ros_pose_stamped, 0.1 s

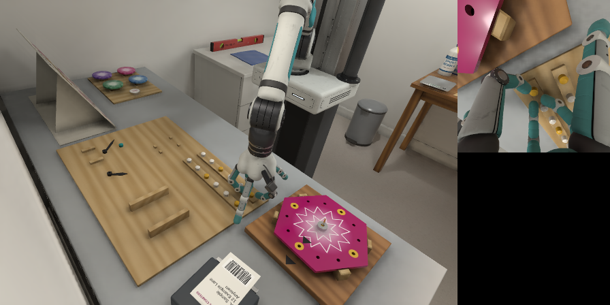R 534 294 828, 0 0 -100, 15 -99 0, 24, tips 0 -20 133, 111 -36 131, 12 16 133, -12 16 133, -113 -36 129. Base. Camera 975 635 1378, -56 -57 -60, -75 65 8
pose: {position: {x: 0.5338, y: 0.2939, z: 0.8284}, orientation: {x: -0.997, y: -0.075, z: 0.001, w: 0.001}}
gripper: {position: 0.0241}
thumb: {thumb_x: 0.0000, thumb_y: -0.0202, thumb_z: 0.1327}
index: {index_x: 0.1110, index_y: -0.0362, index_z: 0.1309}
middle: {middle_x: 0.0120, middle_y: 0.0161, middle_z: 0.1327}
ring: {ring_x: -0.0117, ring_y: 0.0161, ring_z: 0.1328}
little: {little_x: -0.1126, little_y: -0.0365, little_z: 0.1291}
base: {forward: 0.0000, left: 0.0000, turn_left: 0.000}

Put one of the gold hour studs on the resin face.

pose: {position: {x: 0.5340, y: 0.2940, z: 0.8242}, orientation: {x: -0.997, y: -0.075, z: 0.001, w: 0.001}}
gripper: {position: 0.0245}
index: {index_x: 0.1126, index_y: -0.0370, index_z: 0.1292}
middle: {middle_x: 0.0121, middle_y: 0.0164, middle_z: 0.1329}
ring: {ring_x: -0.0120, ring_y: 0.0162, ring_z: 0.1330}
little: {little_x: -0.1127, little_y: -0.0369, little_z: 0.1298}
base: {forward: -0.0001, left: 0.0001, turn_left: 0.000}
